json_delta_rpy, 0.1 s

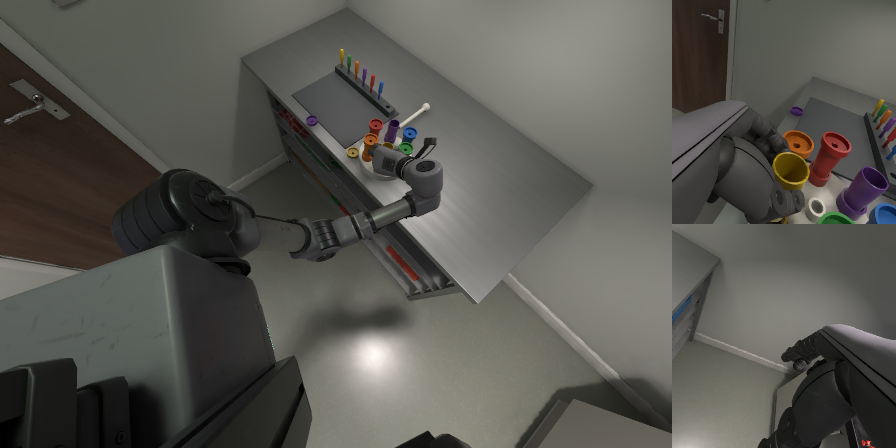R 486 -386 1225, 0 0 -100, 100 0 0, 96, tips 15 -12 123, 26 105 124, 5 106 125, -16 106 122, -40 102 103. L 513 453 1005, 45 61 -65, 81 -59 0, 30, tips 15 -24 124, 22 -68 125, 5 -69 125, -12 -43 56, -28 -40 50. Base. Head 69 69. Camera 180 52 1613, 13 34 -93, 93 -36 0

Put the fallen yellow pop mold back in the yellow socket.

{"left": {"position": {"x": 0.0, "y": 0.0, "z": -2.0}, "grip": 0.16}}
